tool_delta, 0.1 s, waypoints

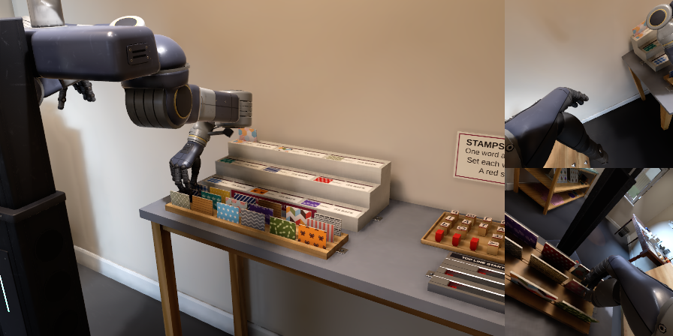R -213 530 1337, -4 100 -5, -60 -6 -80, 0, tips 15 39 125, 25 53 126, 7 54 126, -10 40 66, -22 39 59. L -538 270 1431, 0 100 0, -48 0 -88, 96, tips 15 12 123, 21 -106 124, 4 -106 125, -13 -107 122, -28 -104 102. Base. Camera 589, -2 33 94, 100 5 0

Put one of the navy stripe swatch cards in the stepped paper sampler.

R500500498500500500500t500504498i499499499m500500499r500500497l501500498 L500500500 B500500500
